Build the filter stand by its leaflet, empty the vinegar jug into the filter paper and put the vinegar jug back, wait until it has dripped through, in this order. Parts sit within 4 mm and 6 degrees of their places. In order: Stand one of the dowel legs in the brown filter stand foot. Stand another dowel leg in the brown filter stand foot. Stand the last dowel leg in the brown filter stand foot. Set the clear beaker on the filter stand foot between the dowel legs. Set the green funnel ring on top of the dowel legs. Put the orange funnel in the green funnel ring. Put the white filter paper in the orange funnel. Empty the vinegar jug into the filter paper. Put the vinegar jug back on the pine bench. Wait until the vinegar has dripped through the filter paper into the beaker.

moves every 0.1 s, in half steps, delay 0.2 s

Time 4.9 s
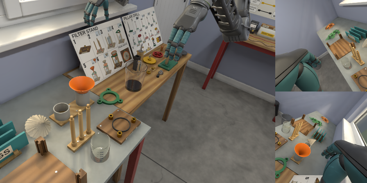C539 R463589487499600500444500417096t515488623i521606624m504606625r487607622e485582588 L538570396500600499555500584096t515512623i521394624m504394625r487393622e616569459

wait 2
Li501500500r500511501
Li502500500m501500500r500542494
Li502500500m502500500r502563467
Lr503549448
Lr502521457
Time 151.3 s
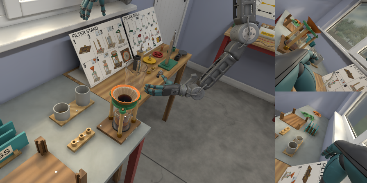C539 R456589501499600500435500424096t515488623i521606624m504606625r487607622e490582599 L541648458425505566566503575096t515526615i521381616m504380617r488379613e636577474

hold
hold
hold
hold
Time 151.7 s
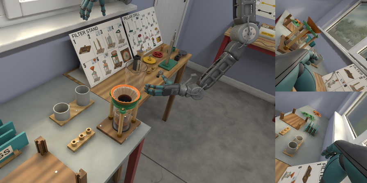C539 R456589501499600500435500424096t515488623i521606624m504606625r487607622e490582599 L541648458425505566566503575096t515526615i521381616m504380617r488379613e636577474

hold
hold
hold
hold
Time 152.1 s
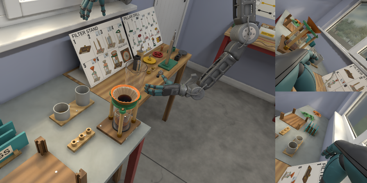C539 R456589501499600500435500424096t515488623i521606624m504606625r487607622e490582599 L541648458425505566566503575096t515526615i521381616m504380617r488379613e636577474

hold
hold
hold
hold
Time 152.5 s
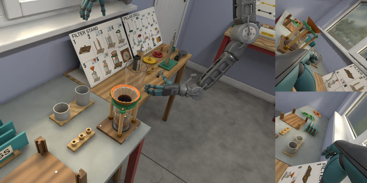C539 R456589501499600500435500424096t515488623i521606624m504606625r487607622e490582599 L541648458425505566566503575096t515526615i521381616m504380617r488379613e636577474

hold
hold
hold
hold
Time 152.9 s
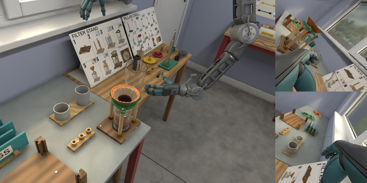C539 R456589501499600500435500424096t515488623i521606624m504606625r487607622e490582599 L541648458425505566566503575096t515526615i521381616m504380617r488379613e636577474

hold
hold
hold
hold
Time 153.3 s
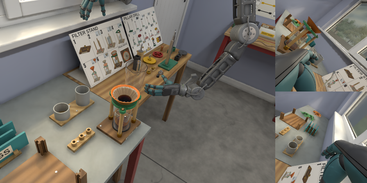C539 R456589501499600500435500424096t515488623i521606624m504606625r487607622e490582599 L541648458425505566566503575096t515526615i521381616m504380617r488379613e636577474

hold
hold
hold
hold
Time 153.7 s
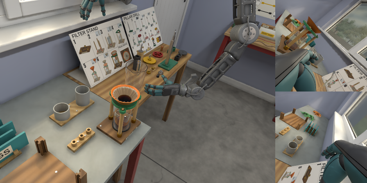C539 R456589501499600500435500424096t515488623i521606624m504606625r487607622e490582599 L541648458425505566566503575096t515526615i521381616m504380617r488379613e636577474

hold
hold
hold
hold
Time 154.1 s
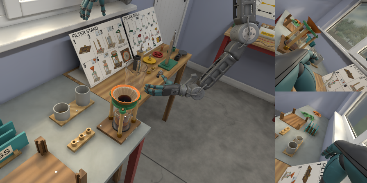C539 R456589501499600500435500424096t515488623i521606624m504606625r487607622e490582599 L541648458425505566566503575096t515526615i521381616m504380617r488379613e636577474

hold
hold
hold
hold
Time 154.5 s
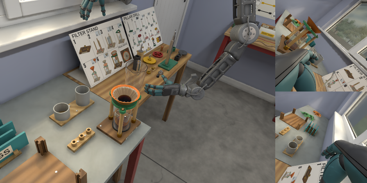C539 R456589501499600500435500424096t515488623i521606624m504606625r487607622e490582599 L541648458425505566566503575096t515526615i521381616m504380617r488379613e636577474

hold
hold
hold
hold
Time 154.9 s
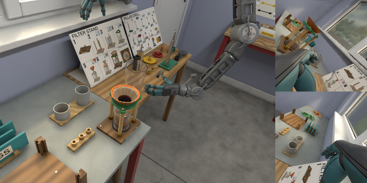C539 R456589501499600500435500424096t515488623i521606624m504606625r487607622e490582599 L541648458425505566566503575096t515526615i521381616m504380617r488379613e636577474

hold
hold
hold
hold
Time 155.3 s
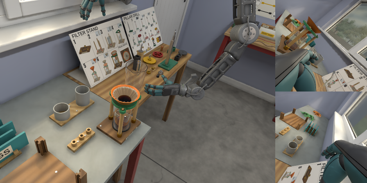C539 R456589501499600500435500424096t515488623i521606624m504606625r487607622e490582599 L541648458425505566566503575096t515526615i521381616m504380617r488379613e636577474

hold
hold
hold
hold
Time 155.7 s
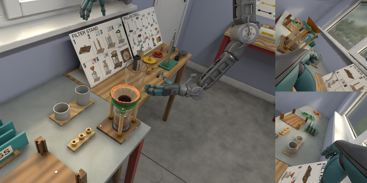C539 R456589501499600500435500424096t515488623i521606624m504606625r487607622e490582599 L541648458425505566566503575096t515526615i521381616m504380617r488379613e636577474

hold
hold
hold
hold
